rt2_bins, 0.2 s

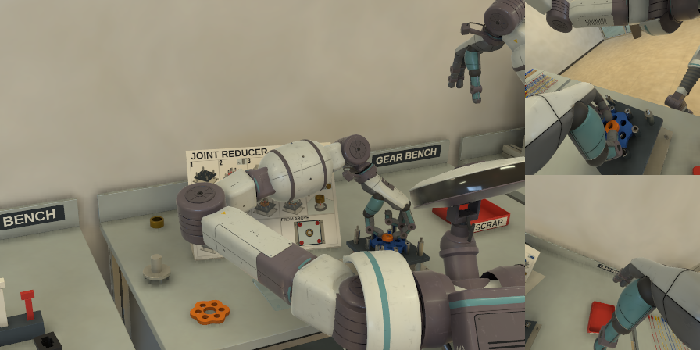R 720 -221 459, 0 0 -100, 100 0 0, 119, tips 21 -13 152, 30 130 154, 6 130 155. L 592 -1 94, -11 3 -99, 32 95 -1, 11, tips 25 -35 133, 26 -79 136, 9 -55 83. Base. Camera -960 575 959, 91 -14 -39, -14 -99 2

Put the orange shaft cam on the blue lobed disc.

0 128 128 128 128 128 128 0 128 128 128 128 128 128 128 128 128 128 128 127 127 128 130 255 128 128 128 128 128 128 128 128 128 128 128 128
